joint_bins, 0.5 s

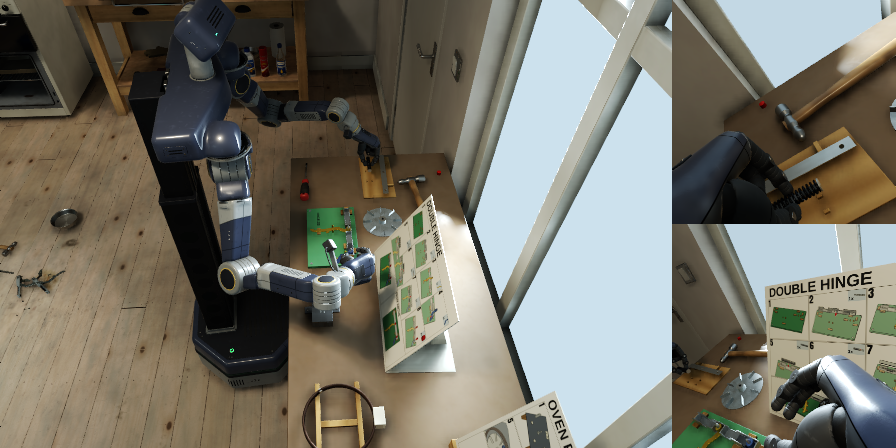R joints 89 39 -46 83 93 -101 -7, 386 -373 1040, -7 82 -57, 100 9 0, 22, tips 15 28 125, 24 65 125, 6 65 125, -10 40 66, -21 39 59. L joints 46 39 -72 96 26 -70 32, 535 137 931, -1 -14 -99, -100 8 0, 1, tips 15 -35 124, 16 -59 125, 6 -44 64, -10 -41 57, -21 -40 52. Torso joints 652. Base. Camera 218 -1193 2077, 10 67 -74, 99 -14 0

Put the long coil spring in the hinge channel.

128 128 128 128 128 128 129 60 128 128 128 128 128 128 128 128 128 128 128 128 128 128 128 84 123 122 155 94 94 184 0 128 128 128 128 128 128 128 127 128 128 128 128 128 128 128 127 128 128 128
